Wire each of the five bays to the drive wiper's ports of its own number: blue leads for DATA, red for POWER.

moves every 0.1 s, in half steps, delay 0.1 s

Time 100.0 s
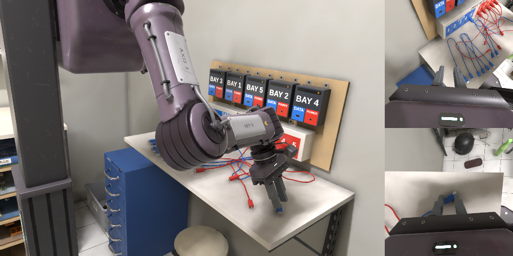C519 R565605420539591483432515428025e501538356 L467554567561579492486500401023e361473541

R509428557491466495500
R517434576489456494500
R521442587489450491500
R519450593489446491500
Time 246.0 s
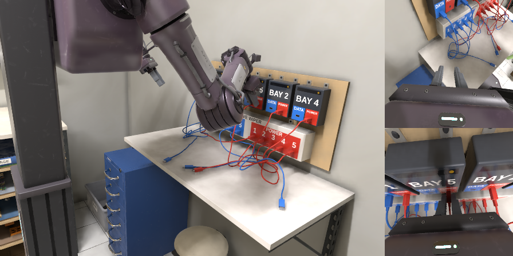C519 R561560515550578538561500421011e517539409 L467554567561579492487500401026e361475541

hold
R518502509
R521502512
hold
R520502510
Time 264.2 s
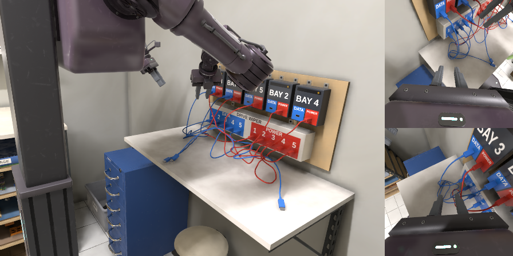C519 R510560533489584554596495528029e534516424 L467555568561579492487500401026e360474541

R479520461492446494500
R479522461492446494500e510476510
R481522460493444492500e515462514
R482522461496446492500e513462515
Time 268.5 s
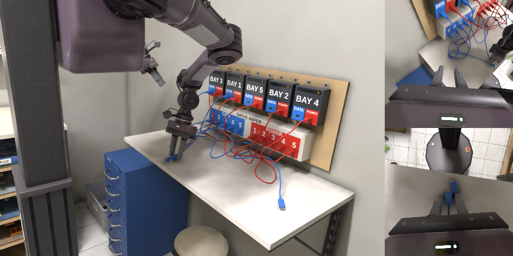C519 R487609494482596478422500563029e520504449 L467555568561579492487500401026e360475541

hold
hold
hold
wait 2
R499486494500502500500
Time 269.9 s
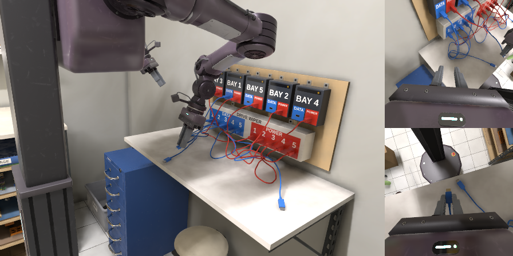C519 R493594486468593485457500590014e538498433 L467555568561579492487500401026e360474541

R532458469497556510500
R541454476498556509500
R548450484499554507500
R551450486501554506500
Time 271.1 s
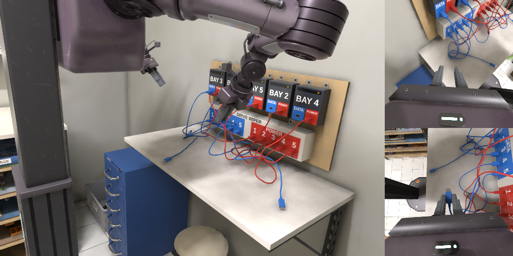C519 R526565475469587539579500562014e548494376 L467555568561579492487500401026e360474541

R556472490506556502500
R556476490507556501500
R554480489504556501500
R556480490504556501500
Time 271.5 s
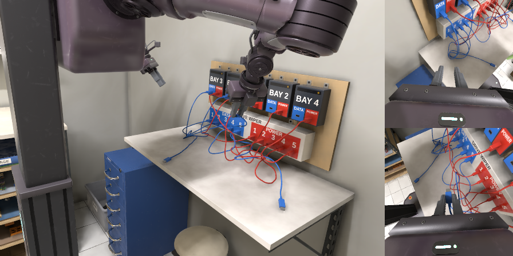C519 R539559474488585552597500523014e544492364 L467555567561579492487500401026e360474541

R556484490506556499500
R555488492506556499500
R555490492506556499500
R554492489506556499500
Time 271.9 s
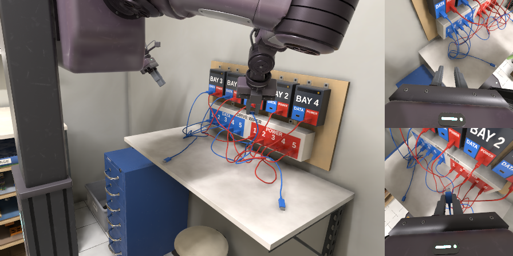C519 R551556472512582555598500480015e542491359 L467555567561579492487500401026e360474541

R554494489505556496500e505500509
R556496490505556496500
R555500492505556496500
R551508494502550497500
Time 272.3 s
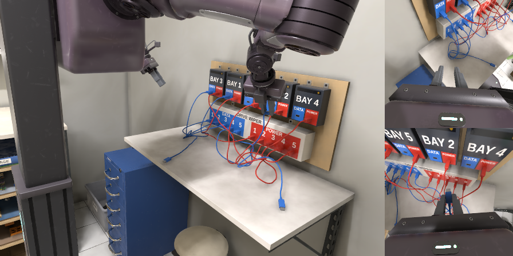C519 R564555470536580548580500441015e543491360 L467555567561579492487500401026e360475541

R545514497502542497500
R531516499501528498500
R517516498501514498500
R507508498
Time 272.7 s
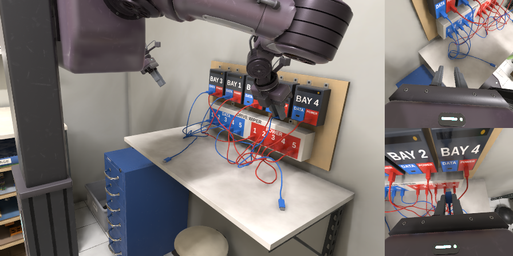C519 R572559470549579538562500421015e545495367 L467555568561579492487500401026e360475541

R501502498
R501498498500500500500
hold
hold
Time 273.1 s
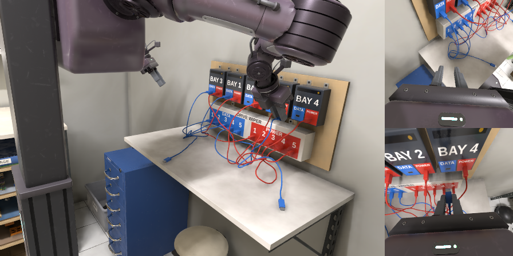C519 R573559470550578538560500420015e545495368 L467554567561579492487500401026e360475541

hold
hold
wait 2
R519500508501500496500
R538502519500500490500
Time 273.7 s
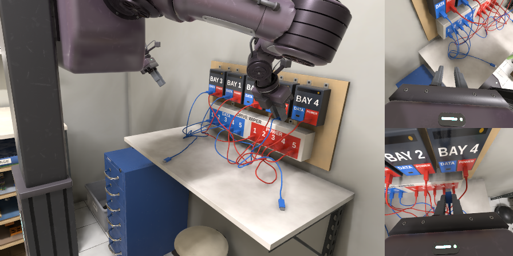C519 R574559470550578538561500420015e545495368 L467555567561579492487500401026e360475541

R543502526e510502526
R540498526
R531496522
R519498515
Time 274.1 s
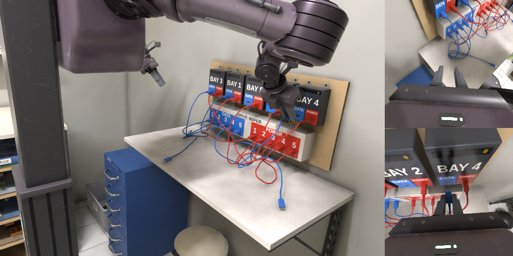C519 R583560476553576537560497420015e547496373 L467555568561579492487500401026e360475541

R514498508
R512498507
R512498507
R514500508
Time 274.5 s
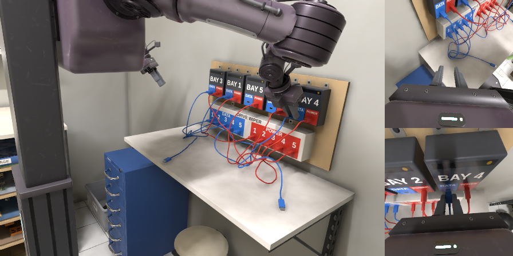C519 R586560479553576537561497420015e547497376 L467554567561579492487500401026e360474541

R517500511
R520502513
R520502513
hold
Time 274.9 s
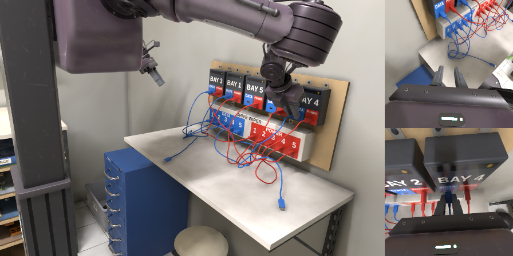C519 R587560479552577537561497421015e548497378 L467554567561578492487500401026e361475541

hold
R520502513
R522502514
hold
hold
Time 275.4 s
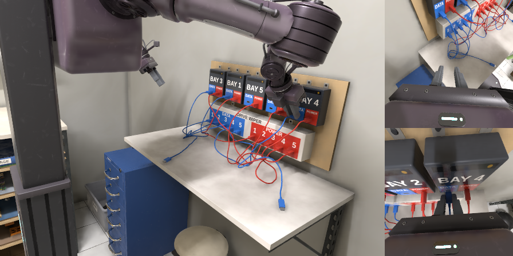C519 R587560479552577537561497421014e548497378 L467554567561578492487500401026e361475541

hold
R512502507
R503500500
R497500498
R495498496
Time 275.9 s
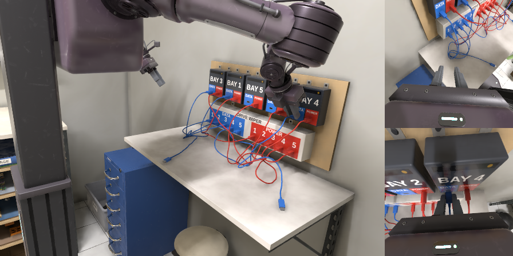C519 R587560479552577537561497421014e548497377 L467555567561579492487500401026e361475541

hold
hold
hold
hold
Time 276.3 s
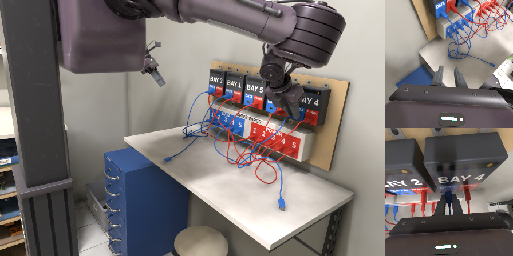C519 R587560479553576537560497420014e547497376 L468555568561579492487500401026e360475541

R503498502502500497500
R512500507504500495500
R517498511500500500500
R520498513496500505500
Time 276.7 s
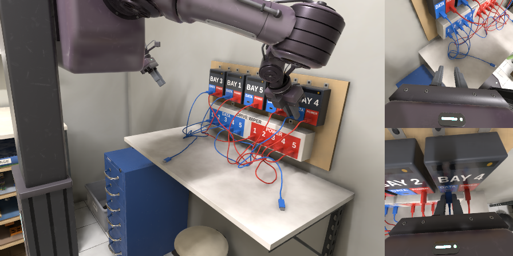C519 R587560479554575538561497420014e547497376 L467554567561579492487500401026e360474541

R522500514503500500500
R523502516507500491500
R522502514505502494500
hold
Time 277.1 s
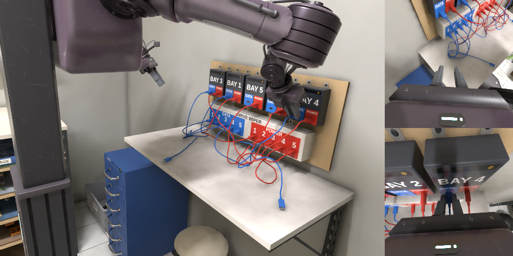C519 R588560480553575538561497421015e547498377 L467554567561579492487500401026e361475541

R519500512502500501500
hold
hold
R511498506
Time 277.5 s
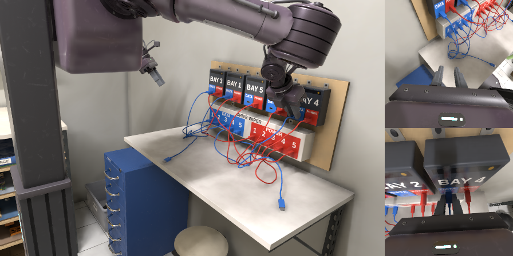C519 R588560480553576538561497421014e548498378 L467554567561578492487500401026e361475541

R506498502e501492496
R503496502
hold
hold
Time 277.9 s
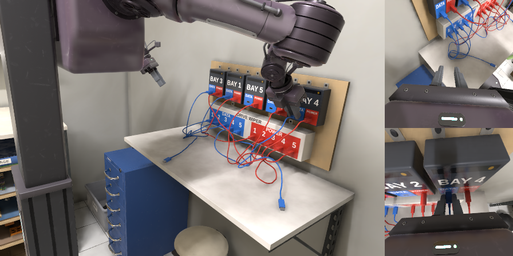C519 R588560480553576538561497421014e548497377 L467555568561579492487500401026e361475541

R502496501
hold
R498496499
R497496498
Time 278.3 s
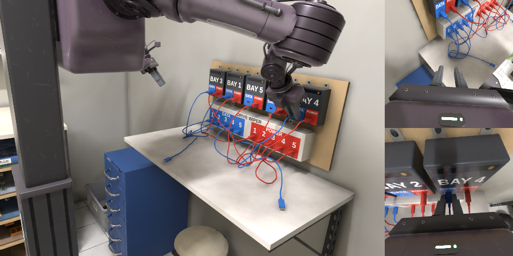C519 R588560480553576538561497421014e548497377 L467555568561579492487500401026e361475541

R495496496
hold
hold
R495496496500500500512
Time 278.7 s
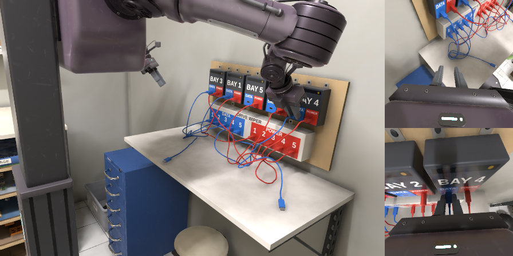C519 R588560480553576538561498421014e548497376 L468555568561579492487500401026e360474541

hold
hold
hold
hold
hold
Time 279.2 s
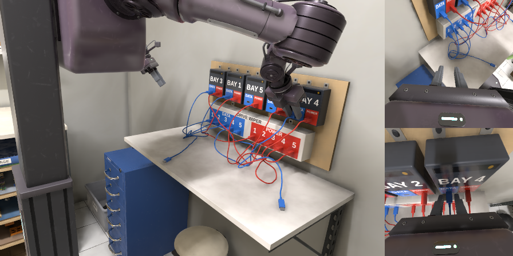C519 R587560480553576538561497421026e547497376 L467555567561579492487500401026e360474541

hold
hold
hold
hold
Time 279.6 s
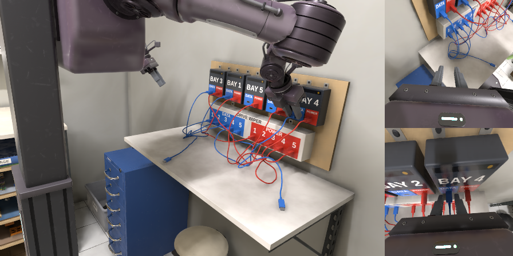C519 R587560480553576538561497421026e547497376 L467555568561579492487500401026e360474541

R490488490501498498503
R483476482500496500500
R480468477499486502500
R478468473499472502500
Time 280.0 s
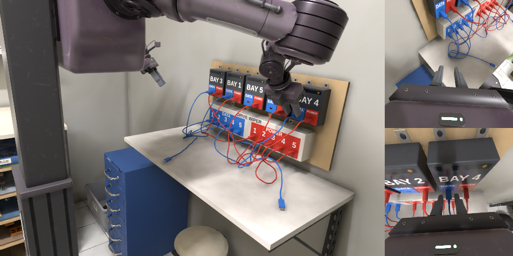C519 R585556478552576540563497422030e547496374 L467555567561579492487500401026e360474541

R483478469499458502500
R489486471498450503500
R491490473498446503500
R494492472498444503500
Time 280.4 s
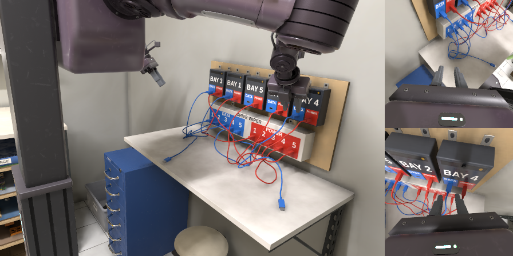C519 R582552472538577551582497443029e544491362 L467555567561579492487500401026e360474541

R492494474496442502500
R492496474496442502500
R491498473496442502500
R491498473497444500500
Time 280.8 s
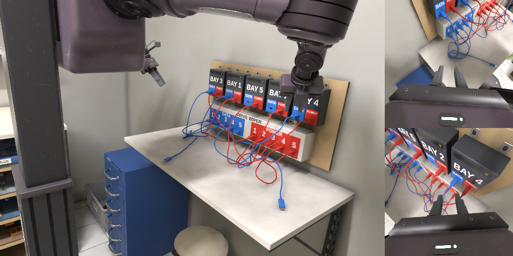C519 R580551466509579560599498488029e542488357 L467555567561579492487500401026e360475541

R491500473496444499500e516488525
R491502473494444501500
R490500474496442499500
R490502474496442499500
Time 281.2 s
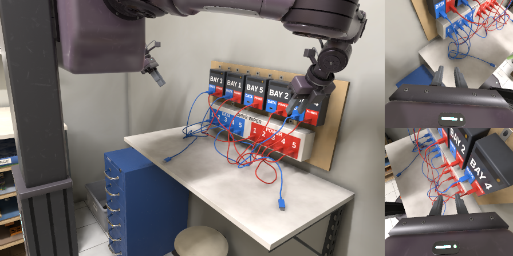C519 R578551460483581556595498531029e544485361 L467555567561579492487500401026e360475541

R490504474496444499500
R490506474497444498500e527470566
R490508474497442498500e522454576
R491508473496442495500e520450579
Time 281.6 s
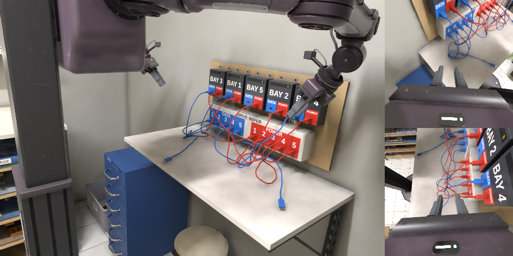C519 R576553455462583542573499569029e549482373 L468554567561579492487500401026e360475541

R491510473496442495500e515448585
R491512473498444496500e505446588
R492512471498444496500e499452590
R492512468496444495500e493466591
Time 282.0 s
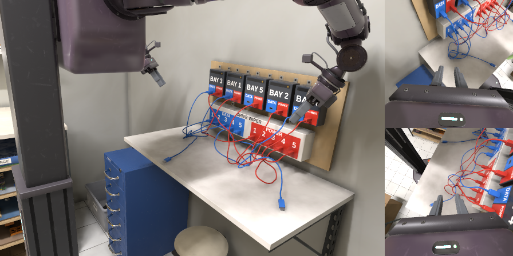C519 R575555451452584524542498591029e552470389 L467555567561579492487500401026e360475541

R490514470498442496500
R489518471498442496500
R491520473499444494500
R490520470501444496500
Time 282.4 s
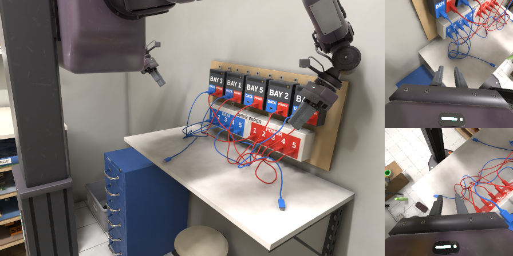C519 R574558444450586497494499600029e550464406 L467555568561579492487500401026e360475541

R489520469501444496500
R490522470501444496500
R490524470501444496500
R489524471501444496500
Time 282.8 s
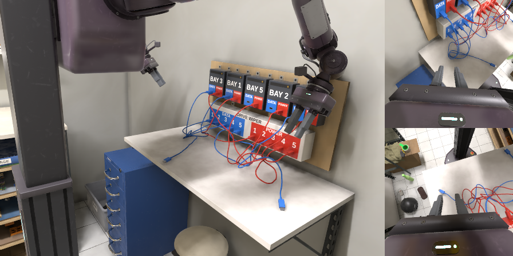C519 R572563438458588478452499588029e549463412 L467555567561579492487500401026e360474541

R491524473502442497500
R491526473502442497500e501504498
R492528471502444497500e503506492
R492530471504446498500
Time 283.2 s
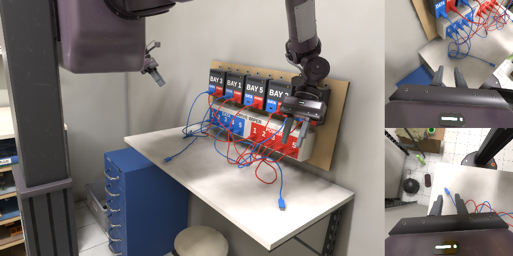C519 R570568433471589465422500563029e549462411 L467555568561579492487500401026e360475541

R492532471504446498500
R492538474504450498500e505512491
R493554482503460500500e510540487
R495570486501474498500e511562493
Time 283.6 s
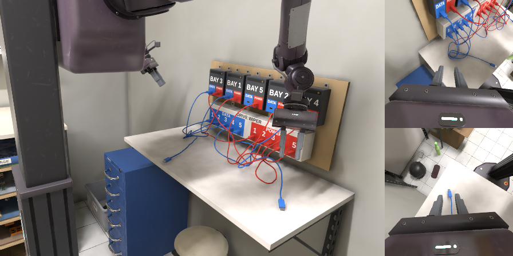C519 R568577428490591459403500523029e550462408 L467555568561579492487500401026e360474541

R499584492501488498500e507582501
R501588496e505592504
R501568496e500570510
R498542496
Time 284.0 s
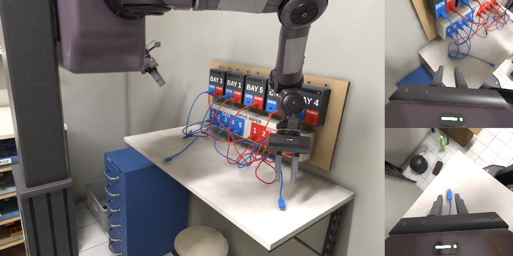C519 R568594427494591458401500515029e551479407 L467555568561579492487500401026e360475541

R498518499
R497508498
hold
hold
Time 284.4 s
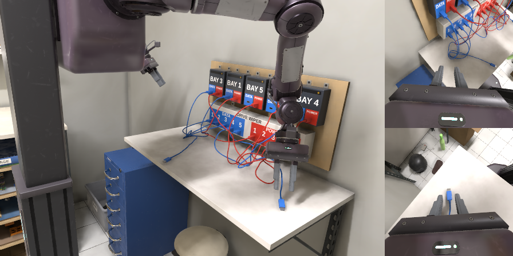C519 R568600426494591458401500515029e551483408 L467555567561579492487500401026e360474541

hold
hold
R500508497500498500500
R499520494e496524505
R498534493e495540504
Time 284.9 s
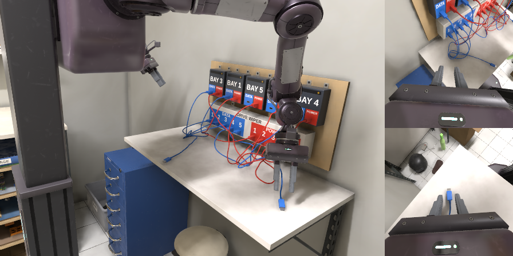C519 R568601426495591458401501514029e551484408 L467555568561579492487500401026e360474541

R497542490499500502500
R499536492
R499524494
R498512496
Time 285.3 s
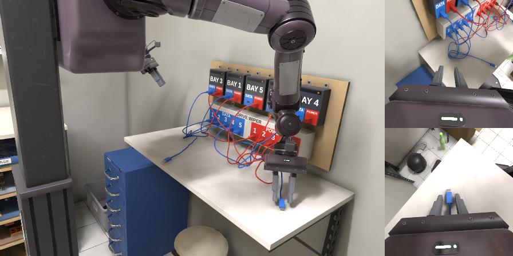C519 R568609425494590457401500514029e549491410 L467555568561579492487500401026e360475541

hold
hold
R500498497500500500470
hold
hold
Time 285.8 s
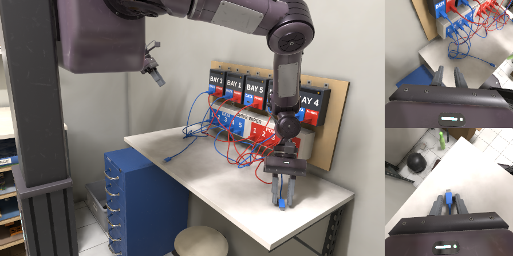C519 R568610425494590457401500514029e549492410 L467555567561579492487500401026e360474541

hold
hold
hold
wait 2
R496486495500504500500
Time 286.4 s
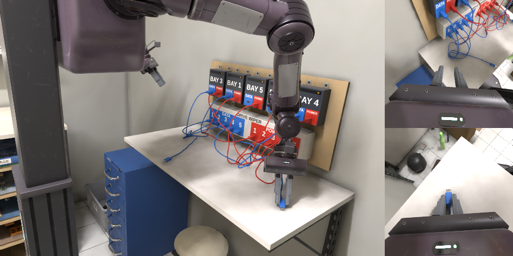C519 R568610425494590457401500514014e549492410 L467555568561579492487500401026e360475541

R493470492500508500500
R485460491500522500500
R474456488499538502500
R469460488497550500500
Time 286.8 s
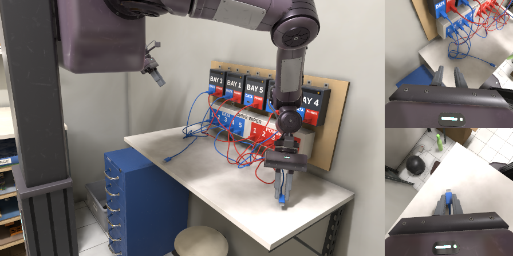C519 R566605424490590458403500522014e550489406 L467555568561579492487500401026e360474541

R463466489496556502500
R462468491498556503500
R463466492499556502500
R465464496499558502500e503478460
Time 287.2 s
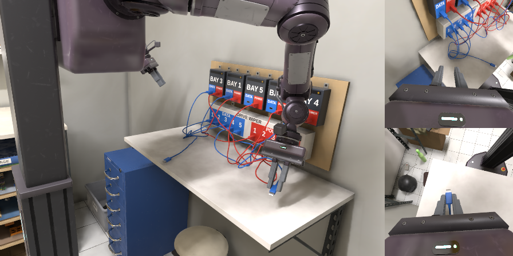C519 R559597422474589464419500559014e552487397 L467555568561579492487500401026e360475541

R468464503498558503500e503478470
R474460518496556505500e498482476
R480456535498556503500e502482484
R486456550499556504500e500486487
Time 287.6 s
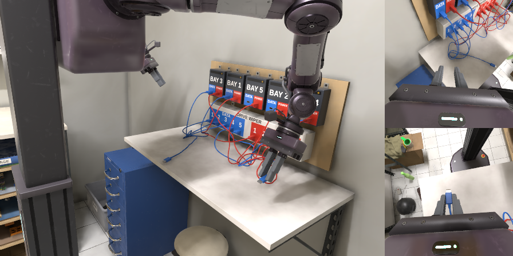C519 R553590423460588475447500585014e552482388 L467554567561579492487500401026e360474541

R489456557499556504500e498494486
R490456558499558504500e496490482
R489456557502558504500e496488472
R489458557502558504500
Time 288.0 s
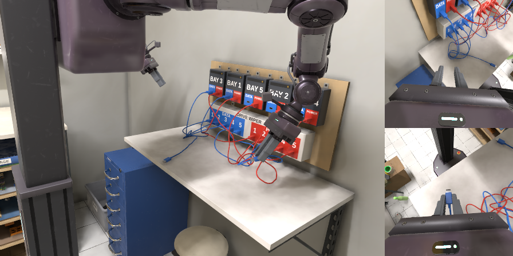C519 R550579437450587496494501600014e552479384 L467555568561579492487500401026e360475541

R490462555502556504500
R489466557502556504500
R490466558502558504500
R489468557502558504500
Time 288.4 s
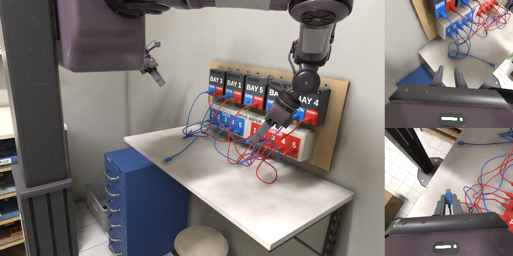C519 R548570450451585519536500593014e550480375 L467555567561579492487500401026e360474541

R489470557502558504500
R489472557505558504500
R489474557505558504500
R490476558503556502500
